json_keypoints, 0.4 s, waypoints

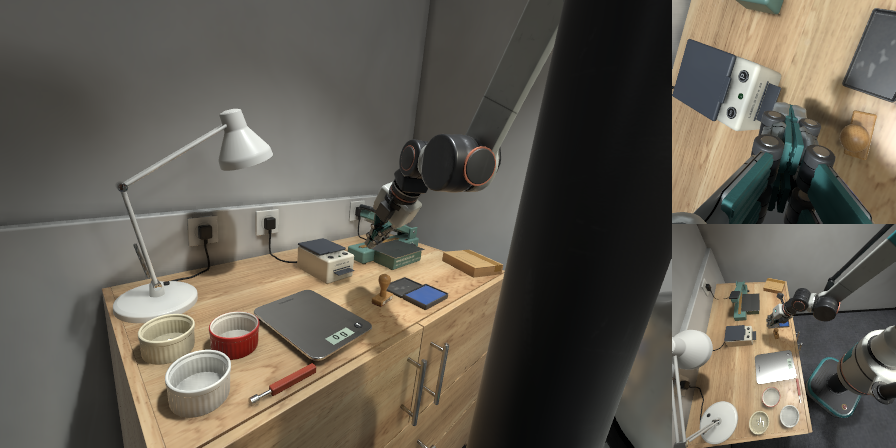R 590 234 161, 52 25 -81, -50 -68 -53, 0. Camera -148 302 385, 97 5 -25, 6 -100 7
{"arm": {"points": [527.3, 203.4, 259.1, 594.9, 240.8, 166.8, 584.9, 227.1, 156.1]}}

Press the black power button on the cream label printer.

{"arm": {"points": [527.5, 204.2, 233.2, 595.0, 241.6, 140.8, 585.0, 227.9, 130.1]}}
